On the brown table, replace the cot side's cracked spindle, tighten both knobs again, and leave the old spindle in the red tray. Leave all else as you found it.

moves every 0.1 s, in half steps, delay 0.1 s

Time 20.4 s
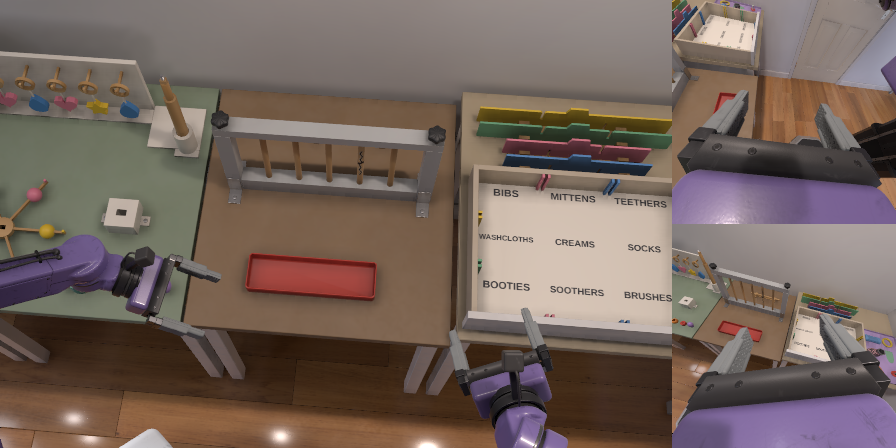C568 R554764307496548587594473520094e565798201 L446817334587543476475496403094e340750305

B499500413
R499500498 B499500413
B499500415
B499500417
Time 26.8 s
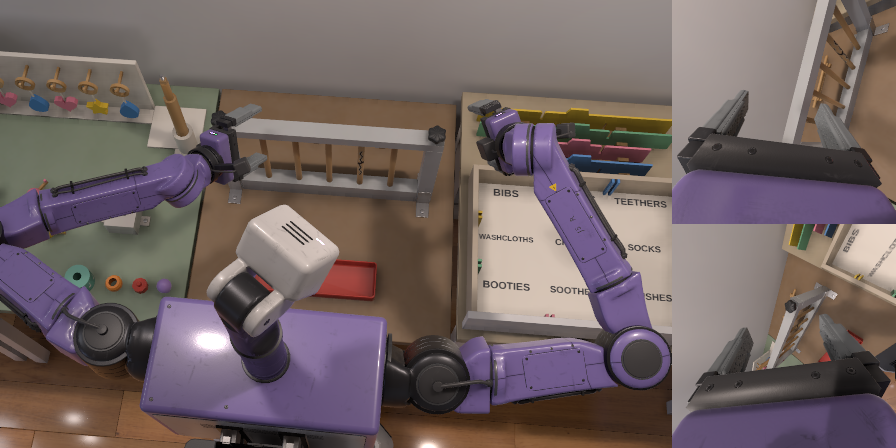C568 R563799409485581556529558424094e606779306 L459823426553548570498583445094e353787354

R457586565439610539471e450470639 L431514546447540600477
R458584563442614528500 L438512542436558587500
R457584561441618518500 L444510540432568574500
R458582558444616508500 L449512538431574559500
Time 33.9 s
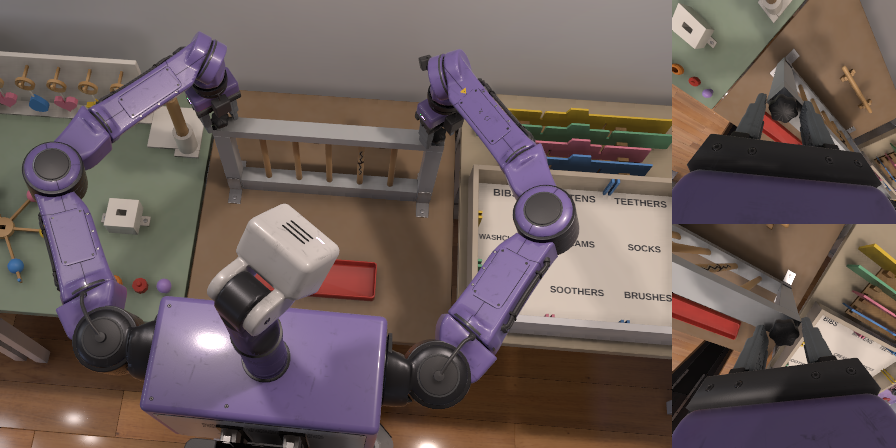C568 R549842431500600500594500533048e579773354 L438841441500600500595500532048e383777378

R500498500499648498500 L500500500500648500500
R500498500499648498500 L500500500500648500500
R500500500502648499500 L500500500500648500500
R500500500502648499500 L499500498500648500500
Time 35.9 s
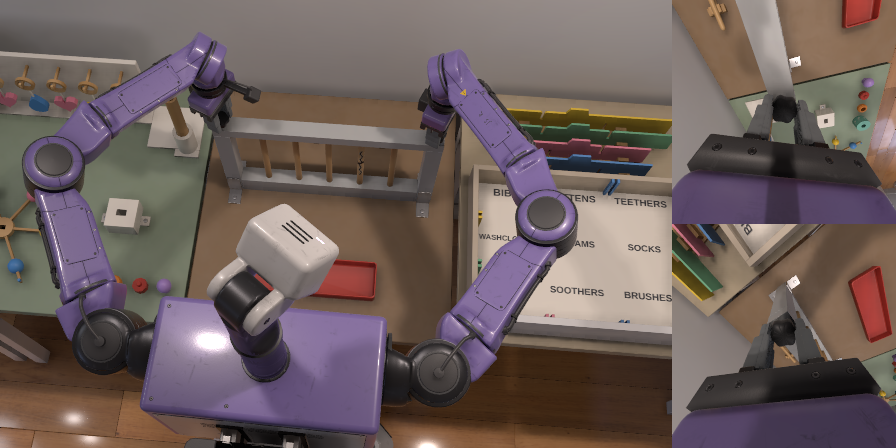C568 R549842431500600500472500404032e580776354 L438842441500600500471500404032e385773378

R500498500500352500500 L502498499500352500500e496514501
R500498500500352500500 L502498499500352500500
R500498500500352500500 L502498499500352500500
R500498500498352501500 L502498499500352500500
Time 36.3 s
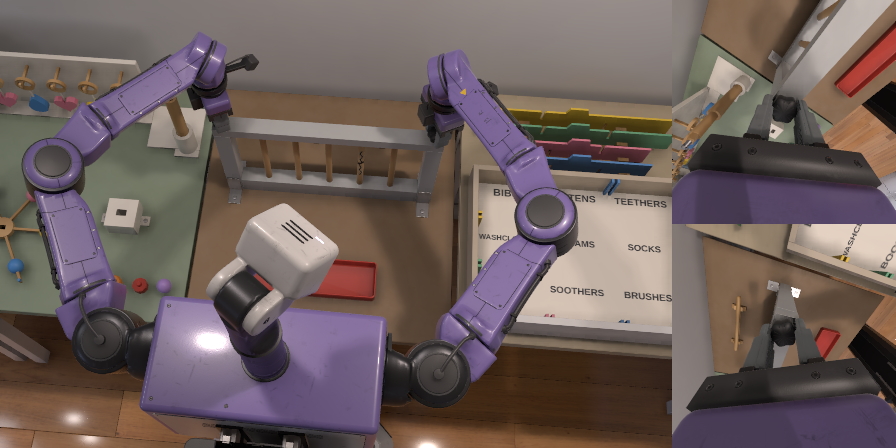C568 R549842431500600500555500417032e579774354 L438842441500600500554500416032e384775378

R500498500498352501500 L502498499500352500500
R500498500498352501500 L502498499500352500500
R500498500498352501500 L502498499500352500500
R500498500500352500500 L502498499500352500500
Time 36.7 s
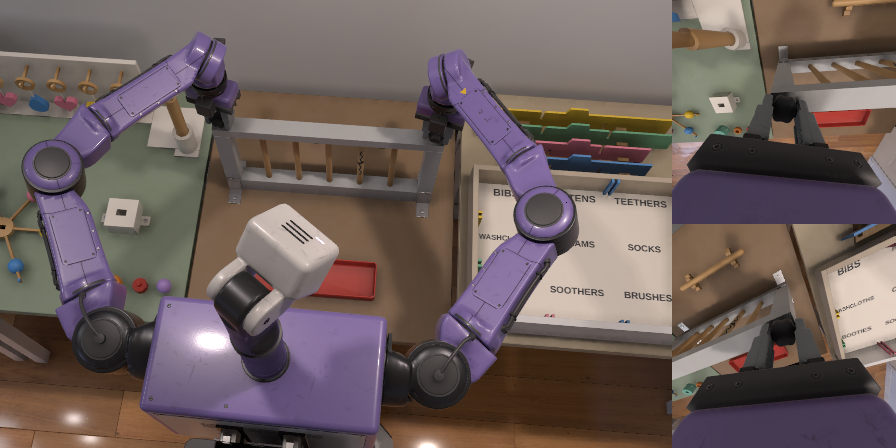C568 R549841431500600500599500488032e579773354 L438842441500600500599500488032e384776378

R500498500500350500500 L502498499500352500500
R500498500500350500500 L502498499500350500500
R500498500500352500500e499502503 L502498499500352500500
R500498500500352500500 L502498499500352500500
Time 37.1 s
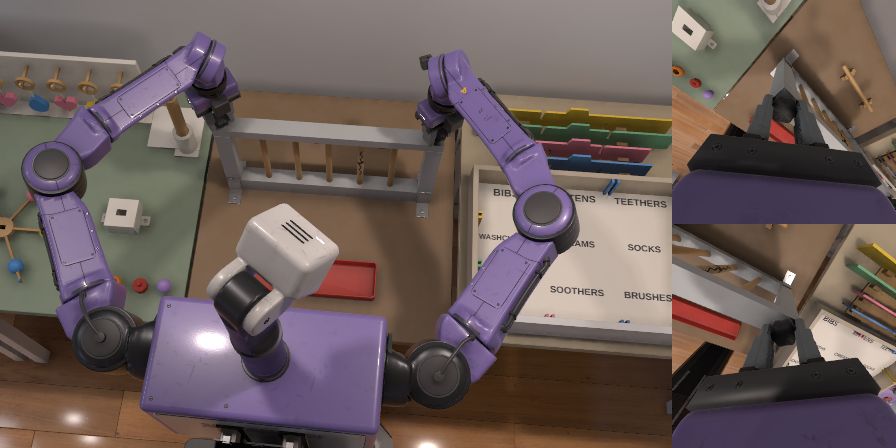C568 R549841431500600500572500569032e578772354 L438842441500600500573500568032e383778378

R500498500500352500500 L502498499500352500500e496522499
R500498500500352500500 L502498499500352500500
R500498500500352500500 L502498499500352500500
R500498500500352500500 L502498499500352500500
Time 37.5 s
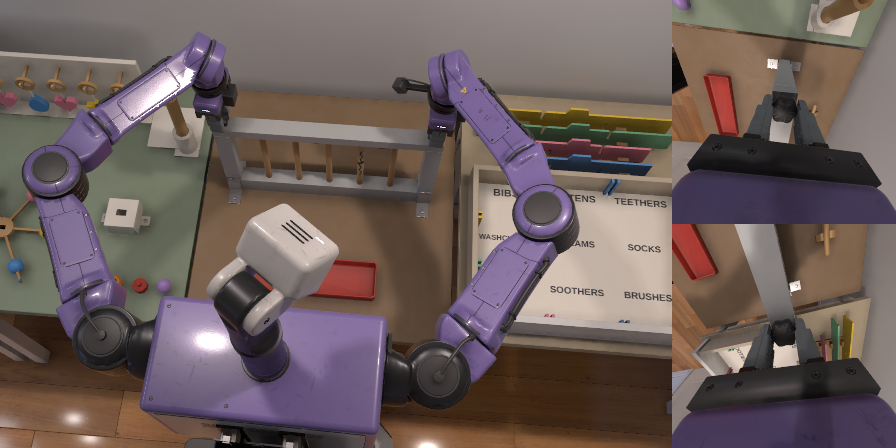C568 R549841431500600500505500600032e578772354 L438842441500600500506500600032e383781378

R499498498500352500500 L502498499500352500500
R499498498500360500500 L502498499500360500500
R499498498500400500500 L502498499500400500500
R499500498500454500516 L502498499500454500516
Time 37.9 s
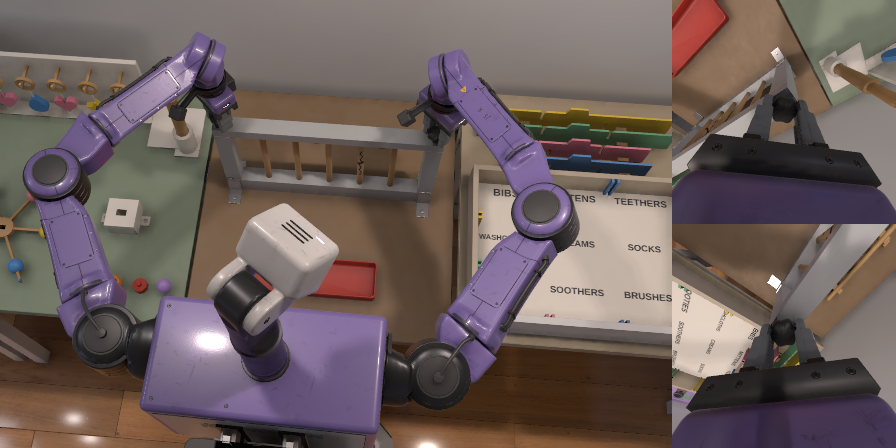C568 R549841431500600500424500565032e578770354 L438841441500600500425500566032e382784378

R499500498500530500500 L502498499500530500500
R500500500500592500500 L502498499500592500500
R502500499500630500500 L500500500500630500500
R501500502500644500500 L500500500500644500500
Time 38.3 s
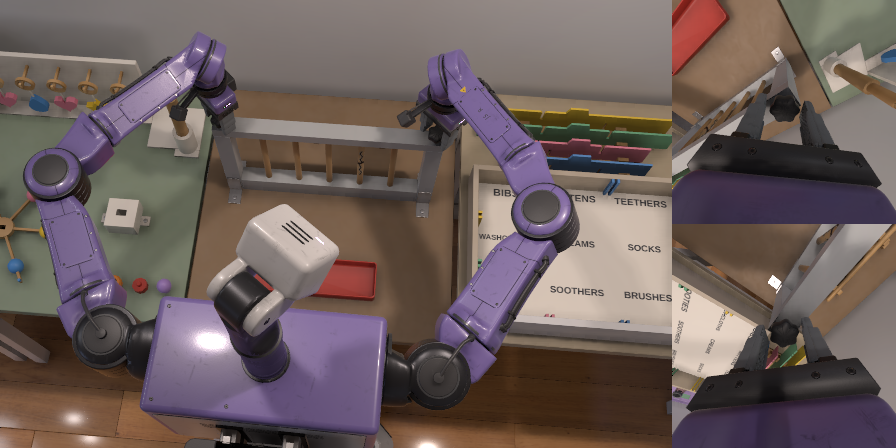C568 R549841431500600500451500587048e578771354 L438841441500600500452500588048e383783378

R500500500500648500500 L498500501500648500500
R500500500500648500500 L500500500500648500500
R499498498500648500500 L500498500500648500500
R500500500499648498500 L500500500500648500500
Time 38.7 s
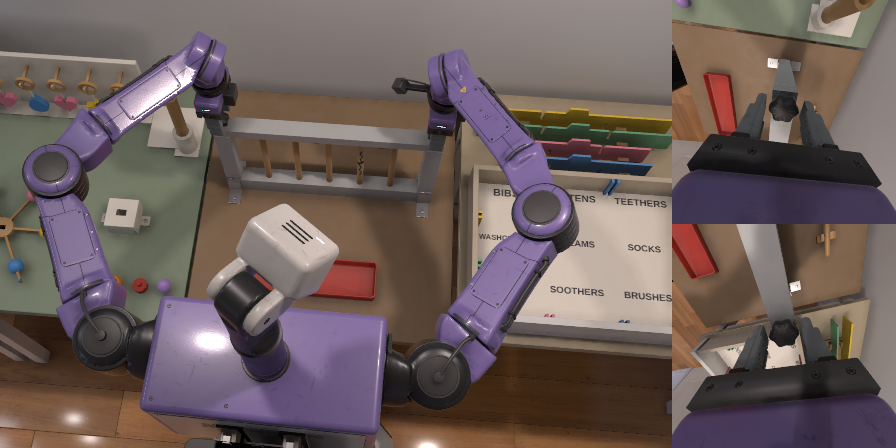C568 R549841431500600500535500594048e578771354 L438841441500600500536500593048e383780378

R500500500499648498500 L500498500500648500500
R500500500499648498500 L500500500500648500500
R500500500502648499500 L500500500502648499500
R500500500502648499500 L499500498500648500500
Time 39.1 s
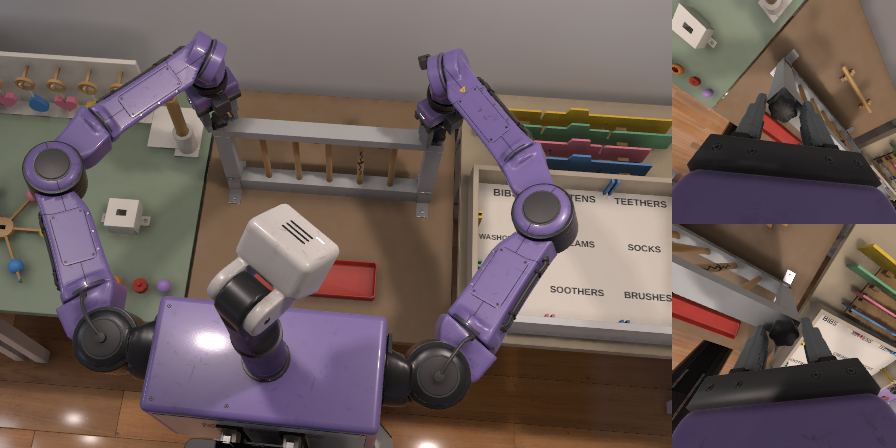C568 R549841431500600499594500533048e578772354 L438841441500600500595500532048e384777378

R500500500502648499500 L499498498500648500500
R500498500500648500500 L500498500500648500500
R500498500500648500500e506514498 L500500500500648500500e503496501
R499498498500648500500 L500500500500648500500
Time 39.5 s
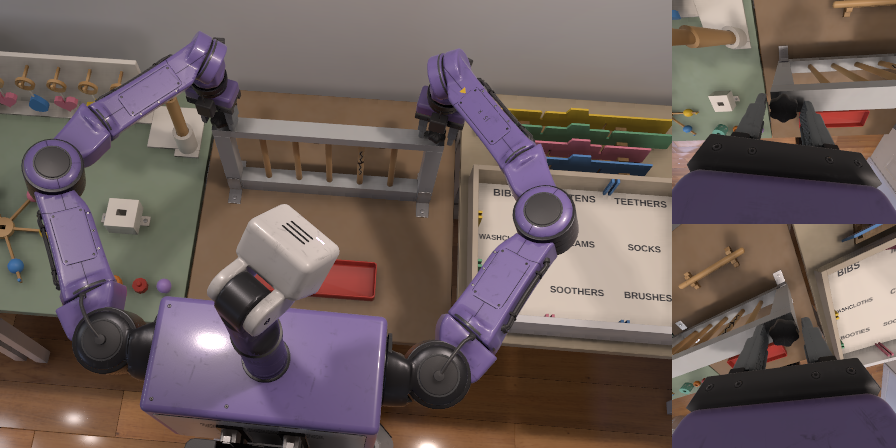C568 R549841431500600500586500449048e579773354 L438841441500600500586500448048e384775378

R499500498500648500500 L500500500500648500500
R500500500500648500500 L500500500499648498500
R500500500500648500500 L500500500499648498500
R500500500500648500500 L500500500500648500500
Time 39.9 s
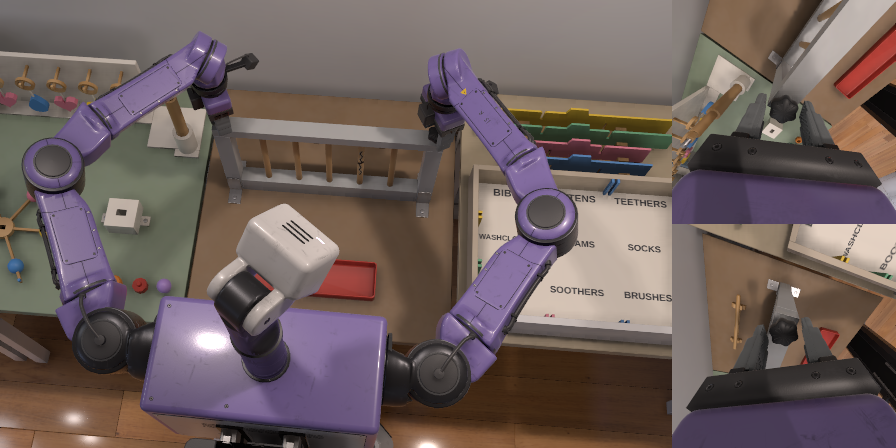C568 R549841431500600500516500401048e580775354 L438841441500600500516500401048e384774378

R500500500499648498500 L500500500500648500500
R500500500499648498500 L499498498500648500500
R502500499500648500500 L499498498500648500500
R500500500500640500500 L500500500500640500500
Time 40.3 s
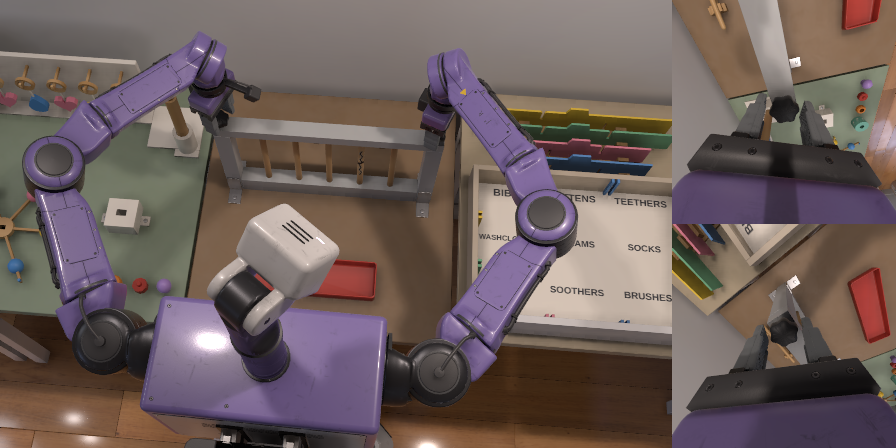C568 R549841431500600500435500424048e580777354 L438841441500600500434500425048e385772378

R499500498500600500500 L500500500500600500500
R499500498500554500500 L500500500500554500500
hold
hold
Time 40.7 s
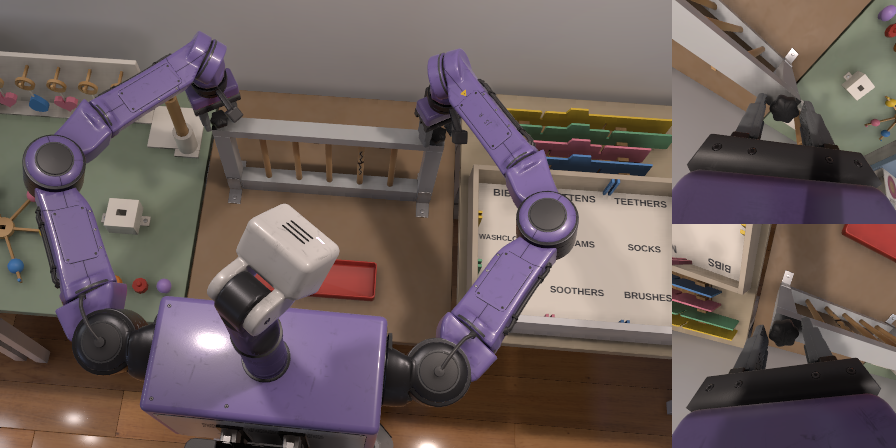C568 R549841431500600500409500460048e580778354 L438841441500600500408500460048e385771378

hold
R500500500500450500472 L500500500500450500472
R501500502500402500500 L500500500500402500500
R501500502500364500500 L500500500500364500500
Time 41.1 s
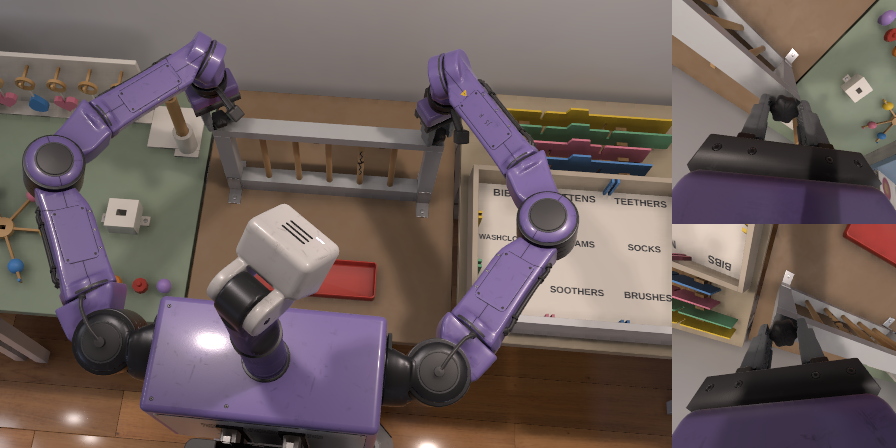C568 R549841431500600500415500448032e580778354 L438841441500600500414500449033e385771378

R498500501500354500500 L501500502500354500500e496514501
R498500501500352500500 L501500502500352500500
R498500501500352500500 L500500500500352500500
R498500501500352500500 L500500500500352500500
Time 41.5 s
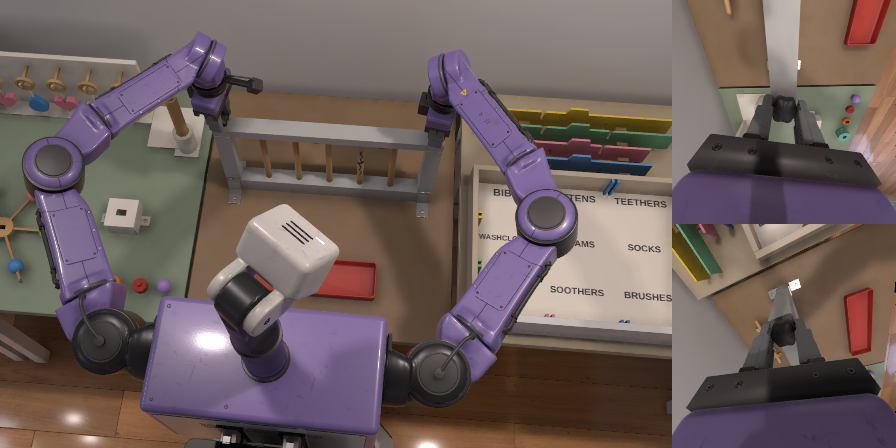C568 R549841431500600500493500400032e579775354 L438841441500600500492500400032e384774378

R498500501500352500500 L500500500500352500500
R498500501500352500500 L500500500500352500500
R498500501500352500500 L500500500500352500500
R500500500500352500500 L502500499500352500500
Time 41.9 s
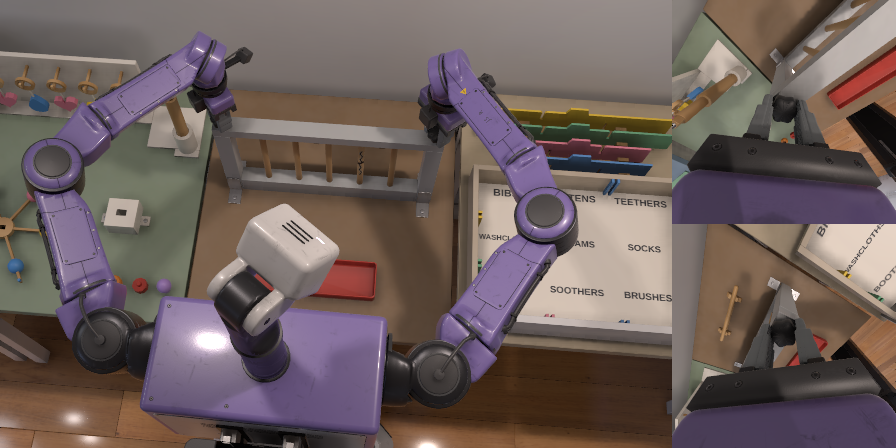C568 R549841431500600500572500430032e579774354 L438841441500600500571500430032e384775378

R500500500500352500500 L502500499500352500500
R500500500500352500500 L502500499500352500500
R500500500500352500500 L502500499500352500500
R500500500500350500500 L502500499500352500500e499518503
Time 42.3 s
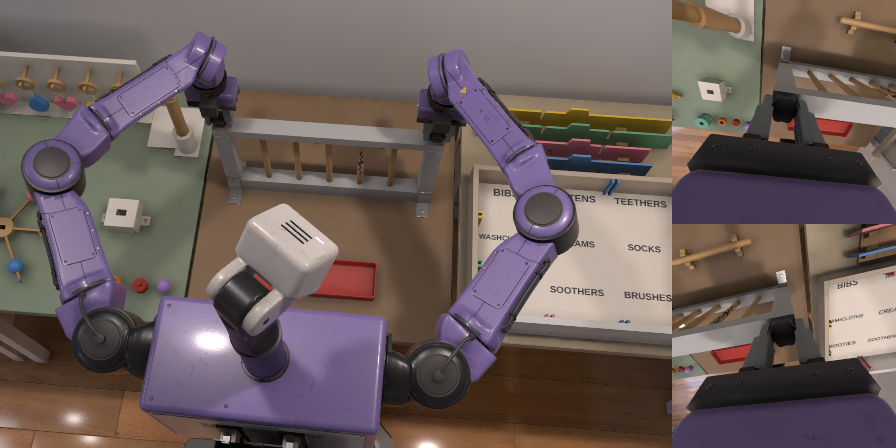C568 R549841431500600500599500510032e579772354 L438841441500600500600500509032e384776378

R500500500500350500500 L502500499500352500500
R500500500500352500500 L502500499500352500500
R500500500500352500500 L502500499500350500500
R500500500500352500500 L502500499500352500500
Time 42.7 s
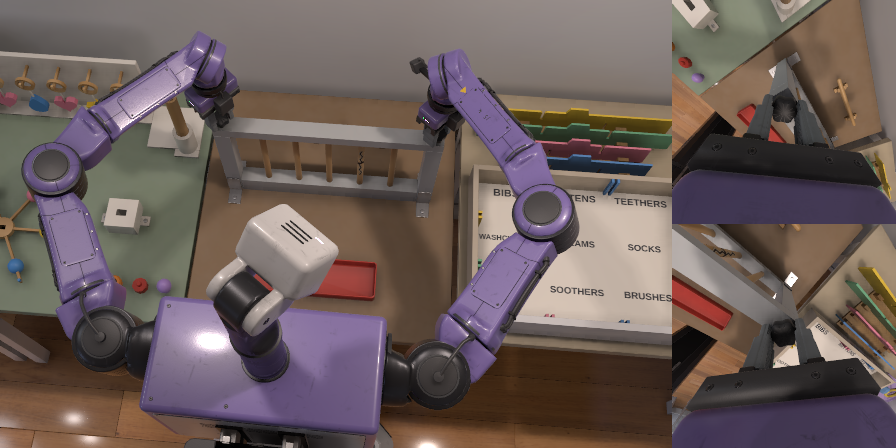C568 R549841431500600500565500576032e578771354 L438841441500600500565500576032e383779378

R500500500500352500500 L502500499500352500500
R500500500500352500500 L502500499500352500500
R500500500500352500500 L502500499500352500500
R500500500500352500500 L502500499500352500500
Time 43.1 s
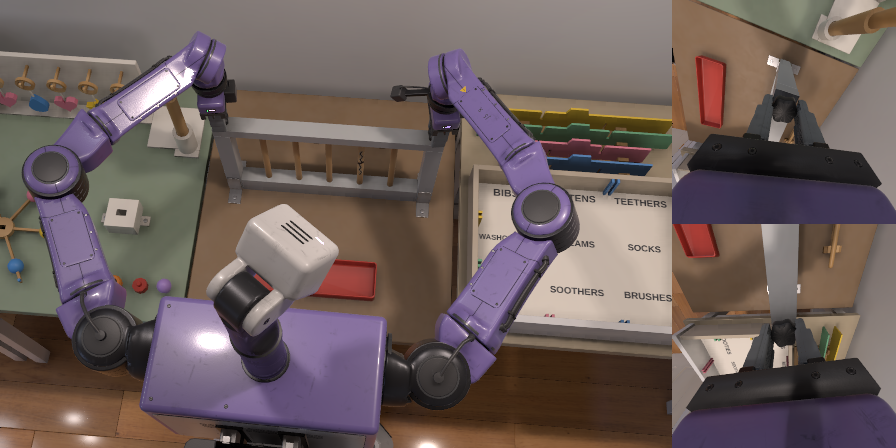C568 R549841431500600500473500596032e578770354 L438841441500600500473500596032e383781378

R500500500500360500500 L502500499500360500500
R500500500500400500500 L503500501500400500500
R500500500500454500516 L503500501500454500516
R500500500500530500500 L503500501500530500500
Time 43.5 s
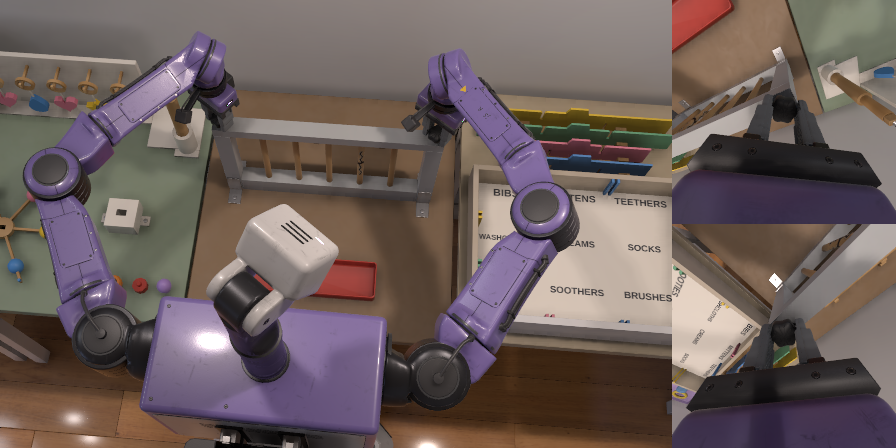C568 R549841431500600500421500561041e577769354 L438841441500600500421500561034e383783378

R500500500500592500500 L503500501500592500500
R500500500500630500500e504512501 L500500500500630500500
R500500500500644500500 L499498498500644500500
R500500500500648500500 L499498498500648500500
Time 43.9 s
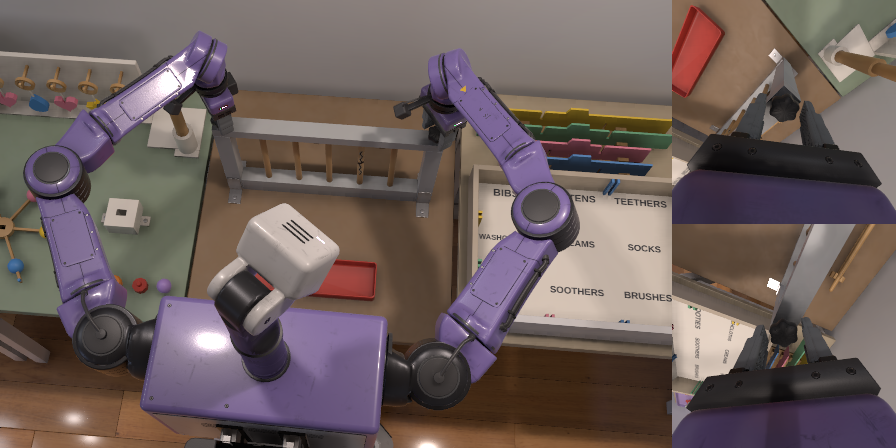C568 R549841431500600500461500592048e578770354 L438841441500600500462500592048e383782378

R500500500500648500500 L500498500500648500500e503492501
R502500499500648500500 L500500500500648500500
R502500499500648500500 L500500500500648500500
R500500500502648499500 L500500500500648500500
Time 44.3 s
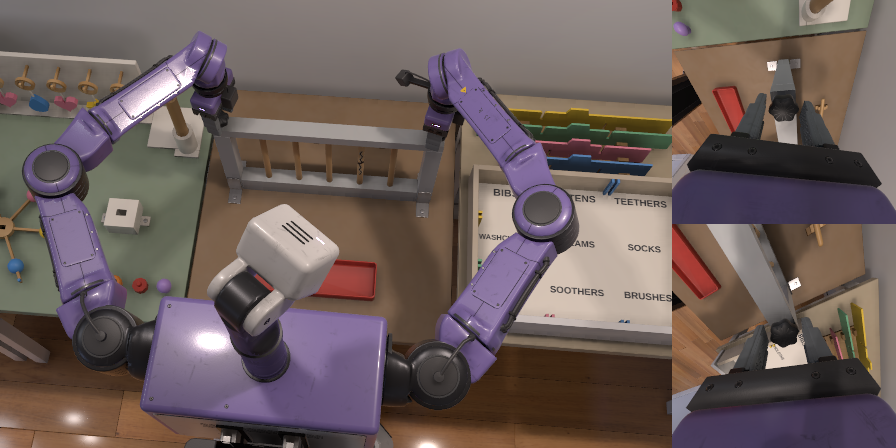C568 R549841431500600500555500584048e578772354 L438841441500600500555500583048e383779378

R500498500502648499500 L500500500500648500500
R500500500500648500500 L500500500500648500500
R500500500500648500500 L500500500500648500500
R500500500500648500500 L500500500500648500500
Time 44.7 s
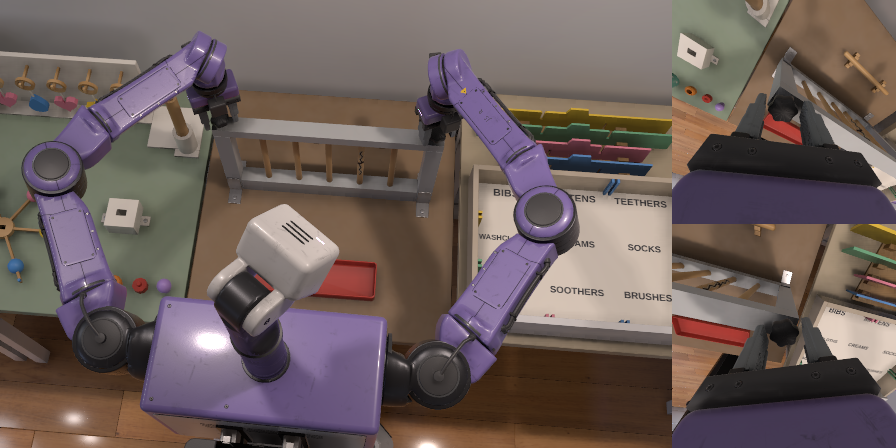C568 R549841431500600500599500512048e579773354 L438841441500600500599500511048e384777378

R500498500500648500500 L500498500500648500500
R499498498500648500500 L500498500500648500500
R499500498500648500500 L500500500500648500500
R500500500500648500500 L500500500500648500500
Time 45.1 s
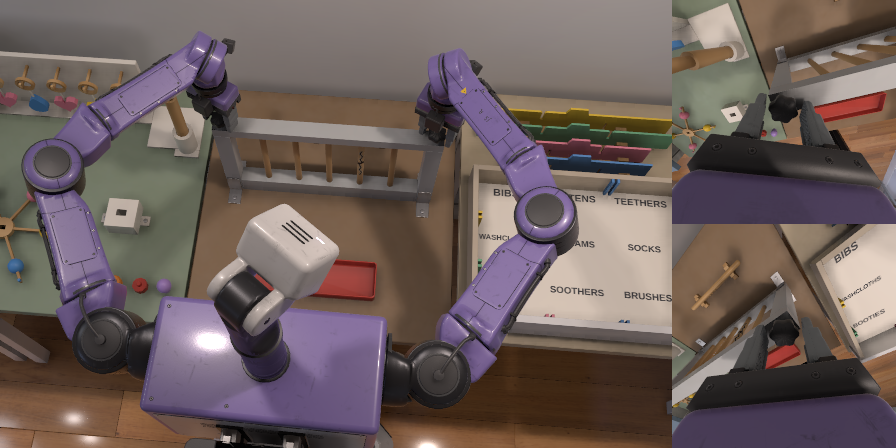C568 R549841431500600500573500432048e579774354 L438841441500600500572500431048e384775378

R500500500500648500500 L500500500500648500500
R500500500500648500500 L500500500500648500500
R500500500500648500500 L500498500500648500500
R500500500500648500500 L499500498500648500500
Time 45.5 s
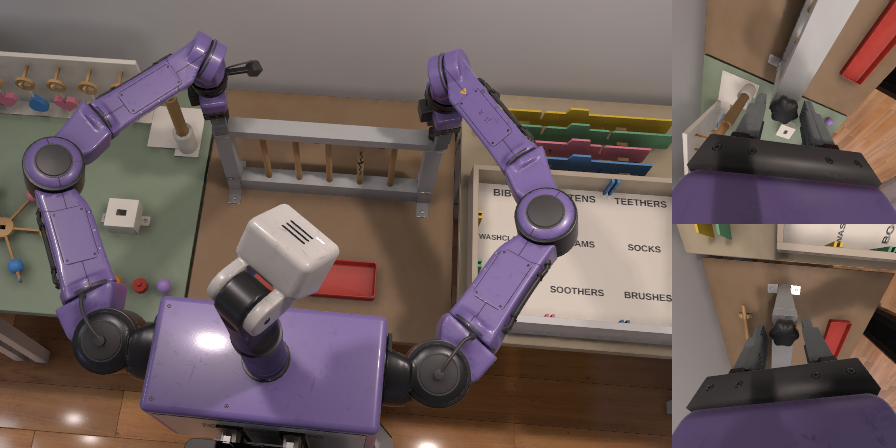C568 R549841431500600500495500400048e579775354 L438841441500600500494500400048e385773378

R500500500500648500500 L499500498500648500500
R500500500500648500500 L500500500500648500500
R500500500500640500500e503514501 L500500500500640500500
R499500498500600500500 L500498500500600500500
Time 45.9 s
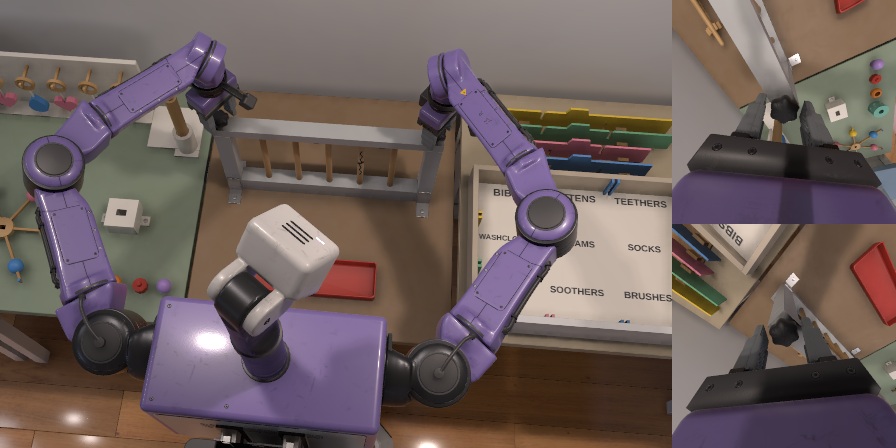C568 R549841432500600500421500439048e580776354 L438841441500600500420500440048e385771378

R499500498500546500472 L499500498500546500472
R499500498500470500500 L500500500500470500500e498506501
R500498500500408500500 L500500500500408500500
R500498500500368500500 L501500502500368500500
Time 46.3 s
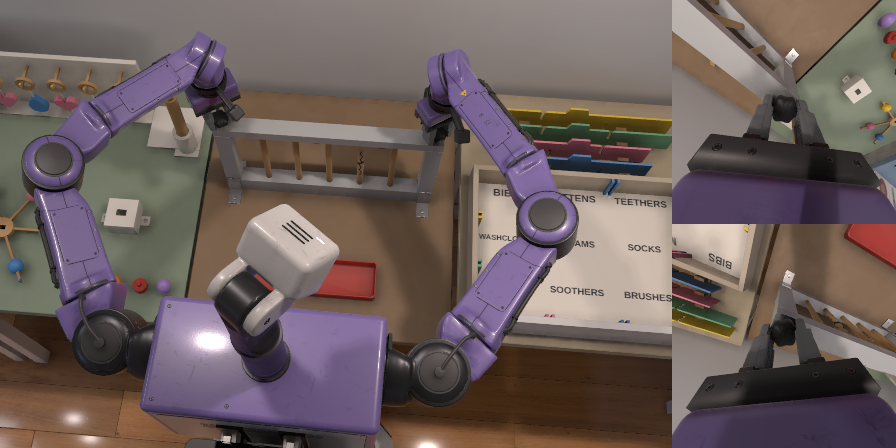C568 R549841431500600500420500440032e580777354 L438841441500600500419500441032e385772378

R500498500500354500500 L501500502500354500500
R500498500500352500500 L500500500500350500500
R500498500500352500500 L500500500500350500500
R500498500500352500500 L500500500500352500500
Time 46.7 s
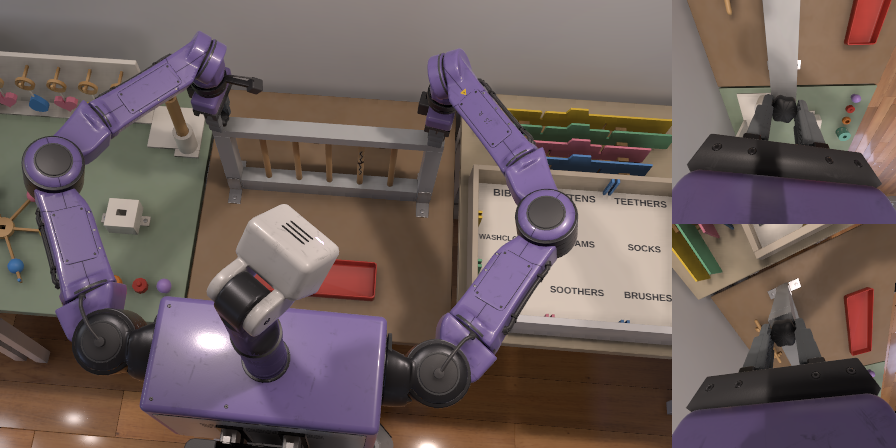C568 R549841431500600500493500400032e580775354 L438841441500600500493500400032e385773378

R500498500500352500500 L500500500500352500500e496514501
R500498500500352500500 L500500500500352500500
R500498500500352500500 L500500500500352500500
R500498500500352500500 L502500499500352500500
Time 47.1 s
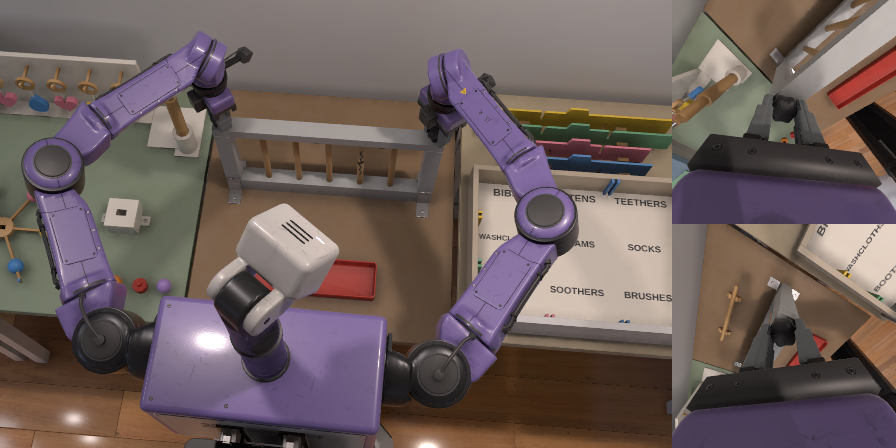C568 R549841431500600500572500430032e579773354 L438841441500600500571500430032e384775378

R500498500500352500500 L502500499500352500500
R500498500500350500500 L502500499500352500500
R500498500500350500500 L502500499500352500500
R500498500500352500500 L502500499500352500500
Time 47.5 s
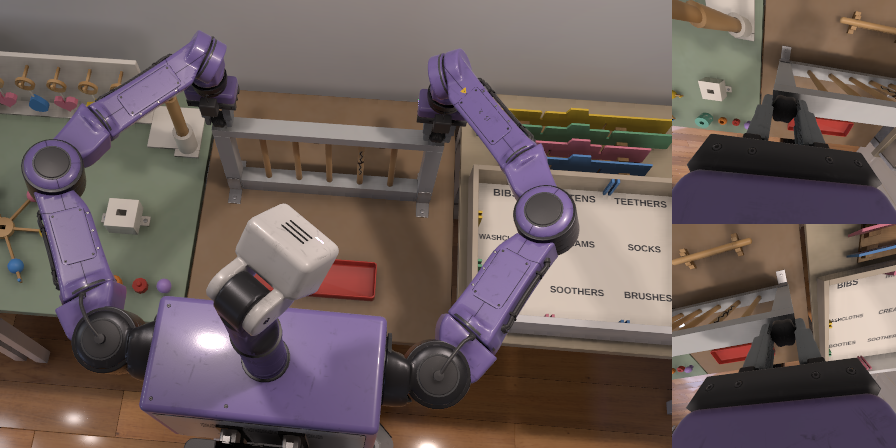C568 R549841431500600500599500511032e579772354 L438841441500600500600500510032e384776378

R500498500500352500500 L502500499500352500500
R500498500500352500500 L502500499500352500500e499520503
R500498500500352500500 L502500499500352500500
R500498500500352500500 L502500499500352500500
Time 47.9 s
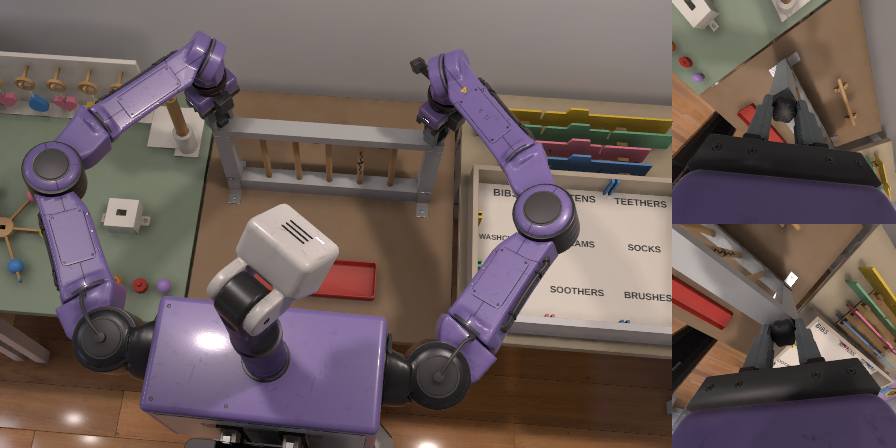C568 R549841431500600500556500583032e578771354 L438841441500600500557500582032e383779378

R500498500500352500500 L502500499500352500500
R498498501500352500500 L502500499500352500500
R498498501500352500500 L502500499500352500500
R498498501500352500500 L502500499500352500500
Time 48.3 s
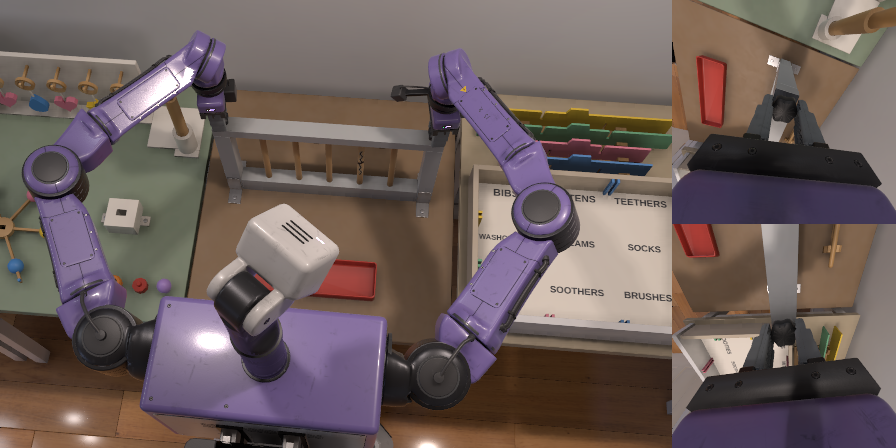C568 R549841431500600500473500596032e578770354 L438841441500600500473500596032e383781378

R500498500500358500500 L503500501500360500500
R500498500500400500500 L503500501500400500500
R500498500500446500500 L503500501500446500500
hold
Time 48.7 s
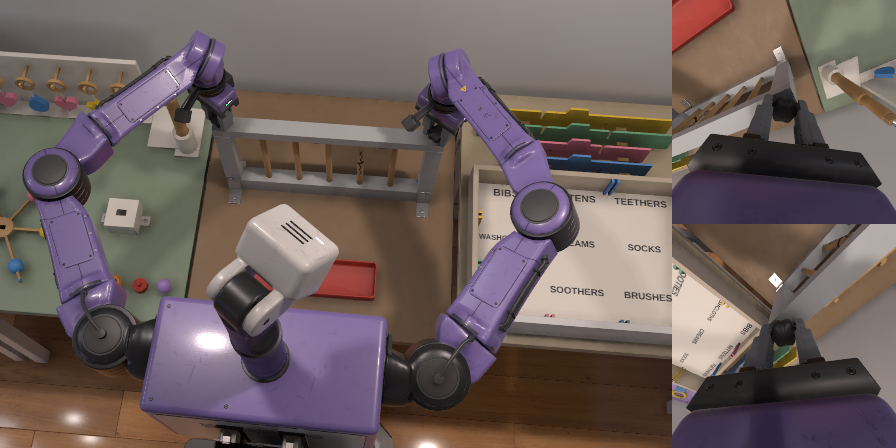C568 R549841431500600500420500560032e577769354 L438841441500600500421500561032e382783378

hold
hold
hold
hold
hold
hold
hold
L500500500500500500500
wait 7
R500496500500548500516 L500500500500550500516
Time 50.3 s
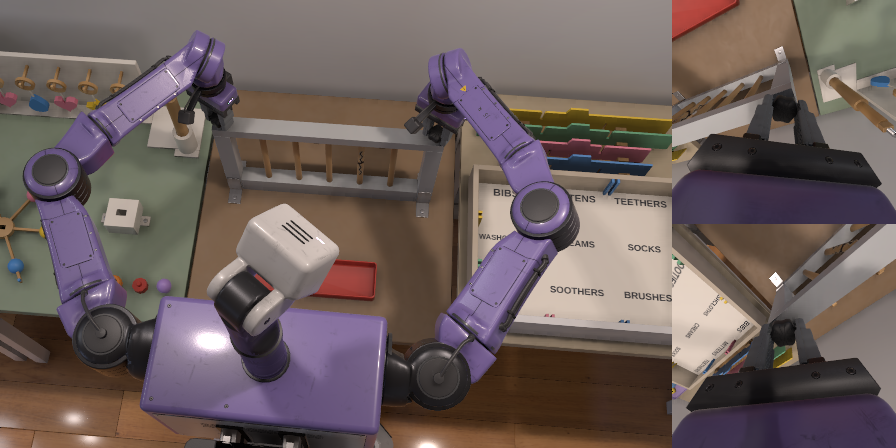C568 R549841431500600500419500559032e577769354 L438841441500600499419501559032e382783378

R500496500500596500500 L503500501500598500500
R500498500500636500500 L503500501500636500500
R499502498500646500500 L502500499500646500500
R499502498500648500500 L500498500502648499500
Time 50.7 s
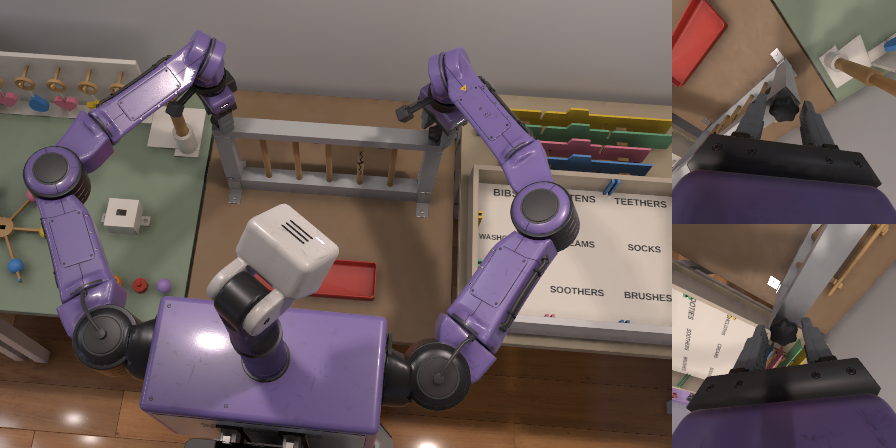C568 R549840431500600500461500592048e578769354 L438841441500600499461501592048e383781378

R499500498500648500500 L500498500502648499500
R500500500500648500500 L498500501502648499500
R500500500500648500500 L500500500500648500500
R500500500500648500500 L500500500500648500500
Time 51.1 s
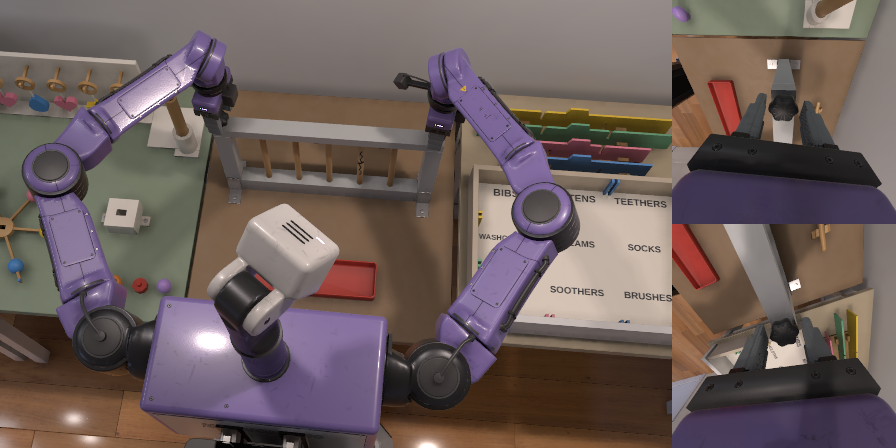C568 R549840431500600500545500589048e578770354 L438841441500600500546500589048e383778378

R500500500500648500500 L500500500501648502500
R500500500500648500500 L500500500500648500500
R499500498501648497500 L500500500500648500500
R500498500501648497500 L500498500500648500500
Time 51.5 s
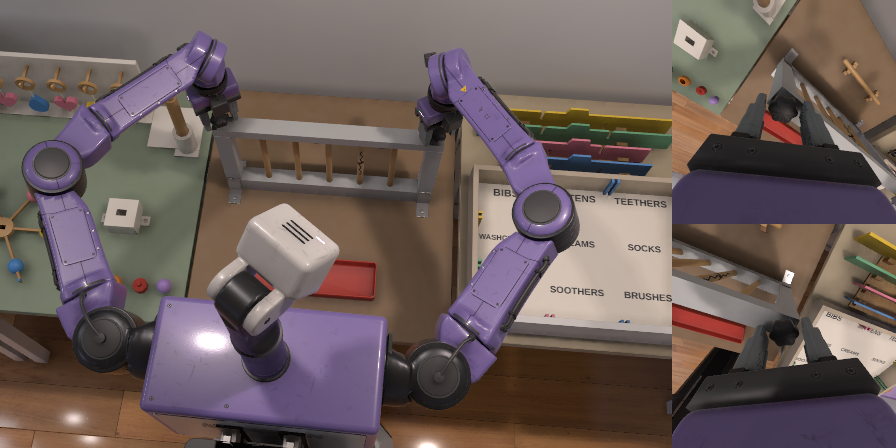C568 R549841431500600500597500523048e578771354 L438841441500600500598500522048e384776378

R500500500500648500500 L500500500500648500500
R500500500500648500500 L500500500500648500500
R500500500500648500500 L500500500500648500500
R500500500500648500500 L499498498500648500500
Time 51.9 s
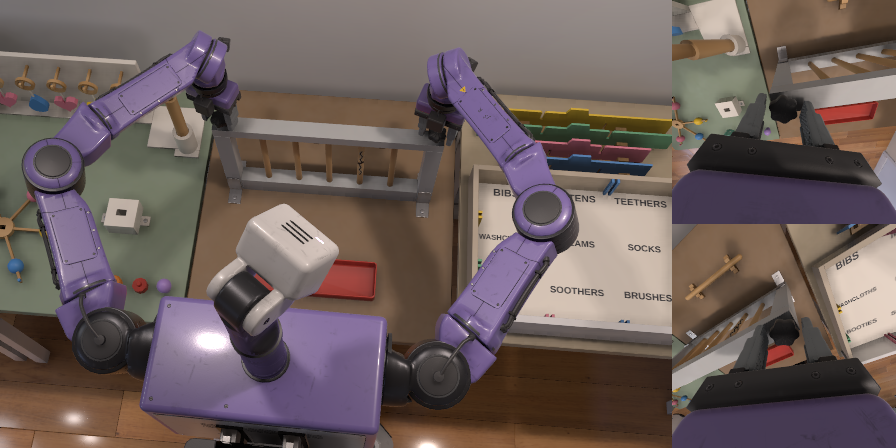C568 R549841431500600500580500440048e578772354 L438841442500600500579500439048e384774378

R500500500500648500500 L499500498500648500500
R499500498500648500500 L500498500500648500500e500498500
R499498498500648500500e506512498 L500500500500648500500
R500498500502648499500 L500500500500648500500
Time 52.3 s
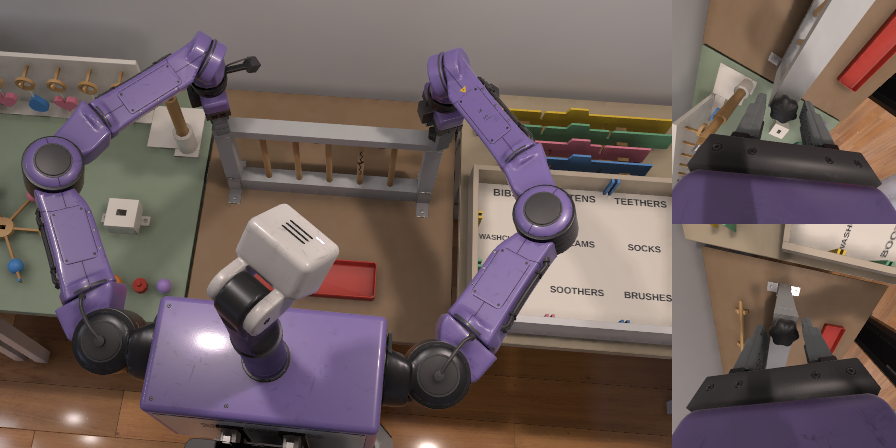C568 R549841431500600500505500400048e579773354 L438841441500600500504500400048e384773378

R500500500500648500500 L500500500500648500500
R500500500500648500500 L500500500500648500500
R500500500500640500500 L500500500500640500500
R500500500500600500500 L500500500498600501500
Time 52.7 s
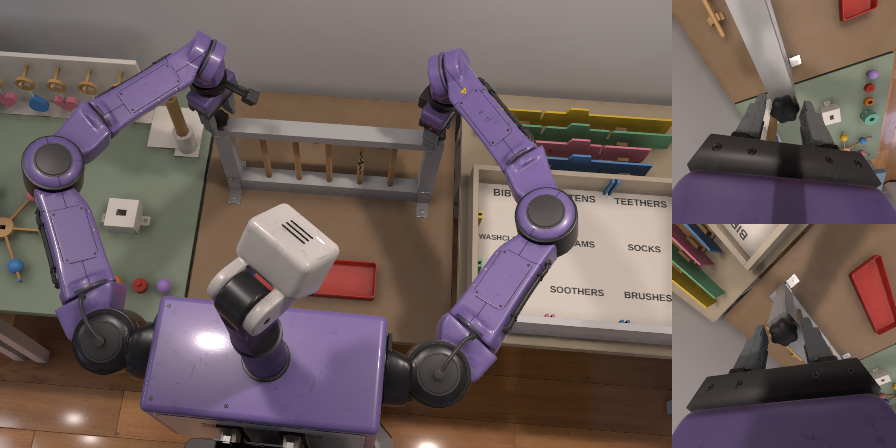C568 R549840431500600500427500432048e579775354 L438841441500600500426501432048e385772378

R500500500500546500472 L500498500500546500472
R500500500500468500500 L500498500500468500500
R500500500500408500500 L499498498500408500500
R499500498500368500500 L502498499500368500500
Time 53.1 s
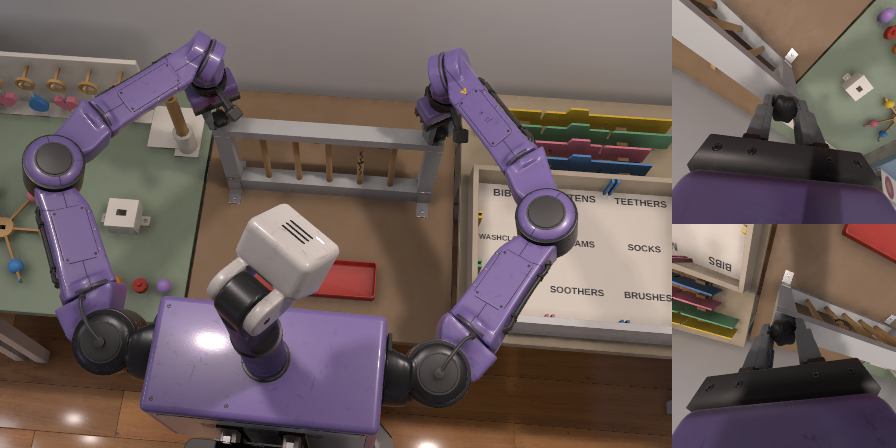C568 R549841431500600500415500447032e579775354 L438841441500600500415500448032e385771378

R499500498500354500500 L502498499500354500500
R500500500500352500500 L502498499500352500500
R500500500500352500500 L502498499500352500500
R500500500500352500500 L502498499500352500500
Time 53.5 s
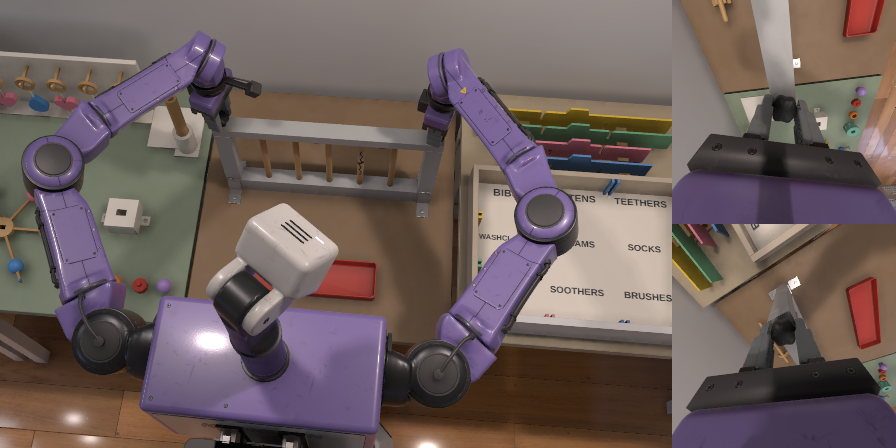C568 R549841431500600500472500404032e579774354 L438841441500600500471500404032e385772378

R500500500500350500500 L503498501500350500500
R500500500500350500500 L503498501500350500500e499514503
R500500500500350500500 L502498499500350500500
R500500500500352500500 L502498499500352500500
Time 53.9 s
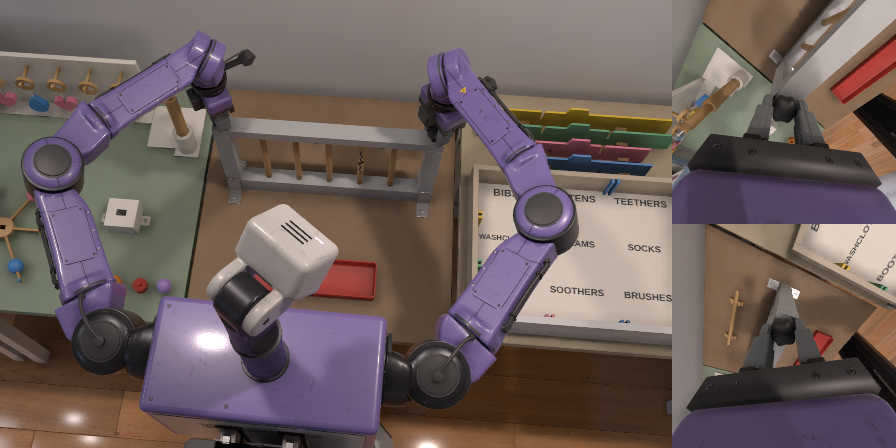C568 R549840431500600500565500424032e579772354 L438841441500600500564500423032e384774378

R500500500500352500500 L502498499500352500500
R500500500500352500500 L502498499500352500500
R500500500500350500500 L502498499500350500500
R500500500500350500500 L502498499500350500500
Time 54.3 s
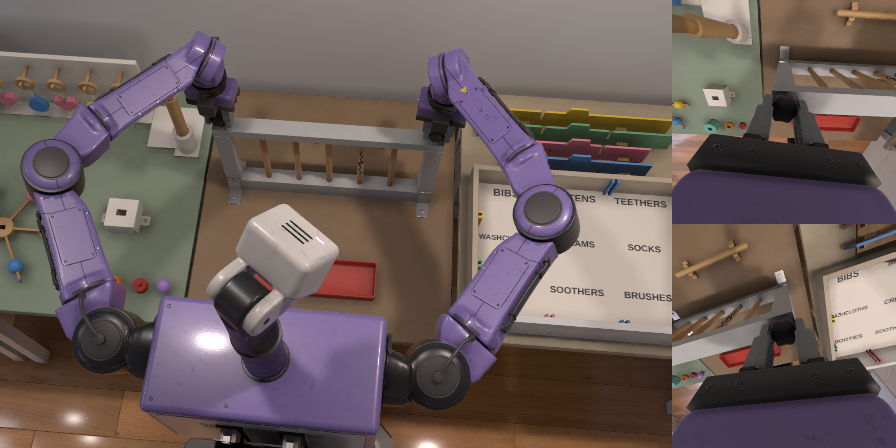C568 R549840431500600500600500500032e578771354 L438841441500600500600500500032e383776378

R500500500500350500500 L502498499500352500500
R500500500500352500500 L502498499500352500500
R498500501500352500500 L502498499500352500500
R498500501500352500500 L502498499500350500500e499522503
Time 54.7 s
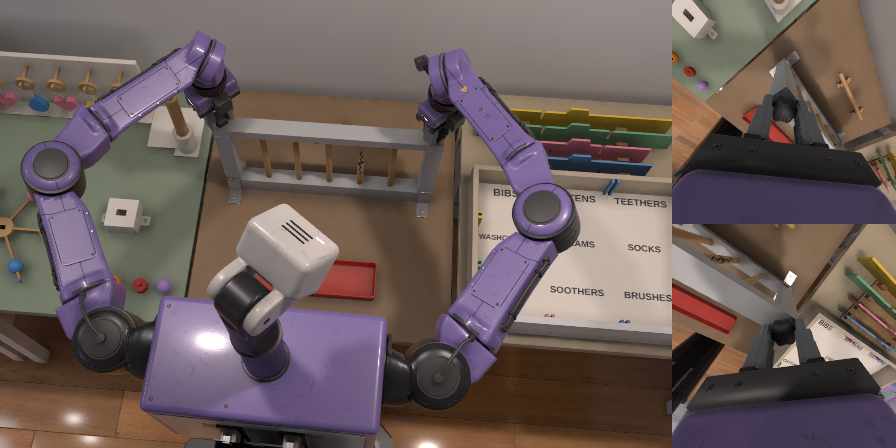C568 R549840431500600500564500577032e578770354 L438841441500600500564500577032e383778378

R498500501500350500500 L502498499500350500500
R498500501500350500500 L502498499500350500500
R498500501500350500500 L502498499500352500500
R499500498500352500500 L500500500500352500500
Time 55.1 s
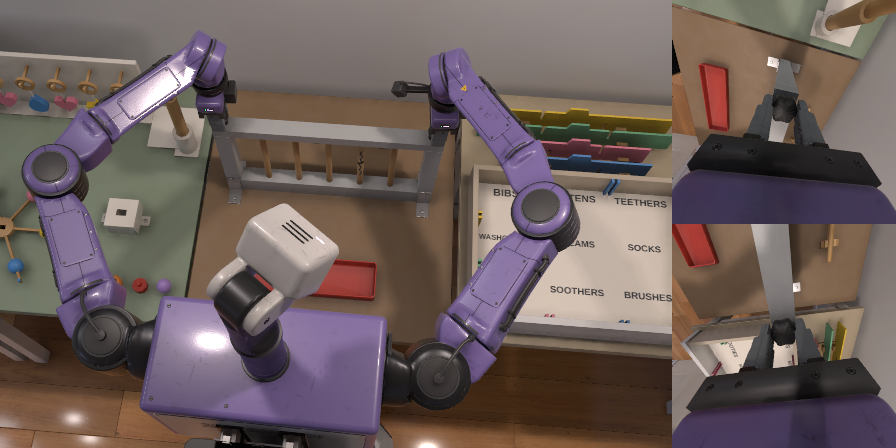C568 R549840431500600500481500598032e577769354 L438840441500600500482500598032e383781378

R499498498500360500500 L500500500499360498500
R499494498500400500500 L500496500499400498500
R500490500500446500500 L500490500500446500500
hold
